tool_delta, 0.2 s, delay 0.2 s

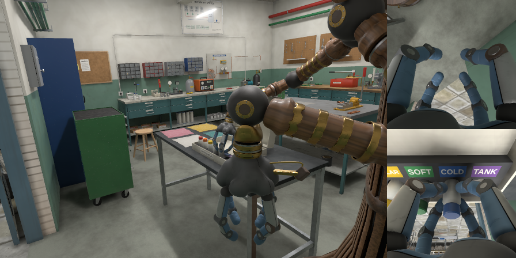R 156 517 1404, -28 95 -16, -25 -23 -94, 31, tips 0 -24 178, 25 0 179, 0 27 178, -26 0 178. L 105 361 457, 0 100 0, 48 0 -88, 56, tips 0 37 179, 38 0 179, 0 -38 179, -38 0 179. Base. Camera 590, -1 26 97, 100 5 0

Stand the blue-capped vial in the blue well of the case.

R501499506500500500485t500511494i480499489m500485492r517500492 L500500500500500500501t500501500i501500500m500501500r499500500 B500500500
